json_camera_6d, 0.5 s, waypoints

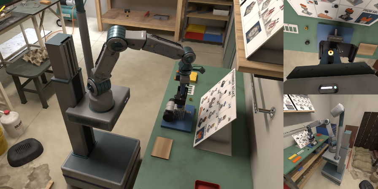R 225 -21 1286, 0 77 63, -7 63 -77, 16. Base. Camera 987, 0 -77 -63
{"arm": {"position": [0.225, -0.021, 1.286], "rotation": [0.998, 0.047, -0.053, -0.070, 0.633, -0.771], "gripper": 0.016}, "base": [0.000, 0.000, 0.000]}

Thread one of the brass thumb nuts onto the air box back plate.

{"arm": {"position": [0.225, -0.012, 1.292], "rotation": [0.998, 0.046, -0.053, -0.070, 0.633, -0.771], "gripper": 0.011}, "base": [0.000, 0.000, 0.000]}
